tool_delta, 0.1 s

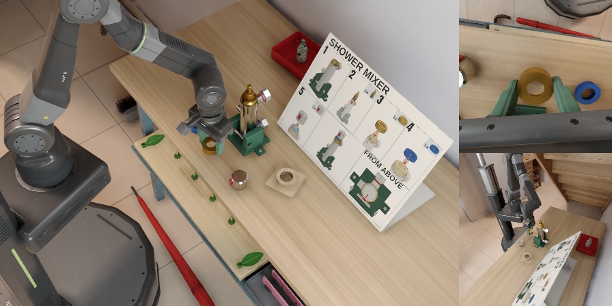R -51 1323 976, 0 100 0, -75 0 66, 48. Camera 1368, 0 81 58, 100 0 0

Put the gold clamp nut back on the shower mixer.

R500507452500500464490
